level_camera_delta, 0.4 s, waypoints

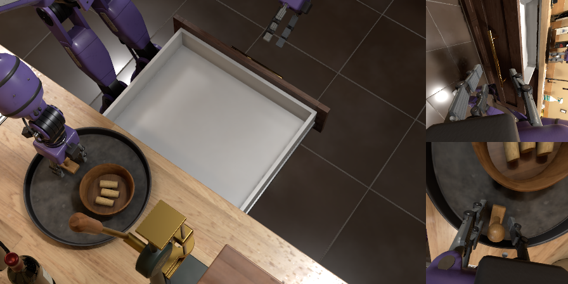R -394 1705 729, 0 100 0, -51 0 -86, 56. L 199 1796 1207, -48 57 -66, -34 -82 -46, 60. Camera 1887, 1 91 42, 100 -1 0

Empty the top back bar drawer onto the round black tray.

R502433502501500501540 L500500500500500500500
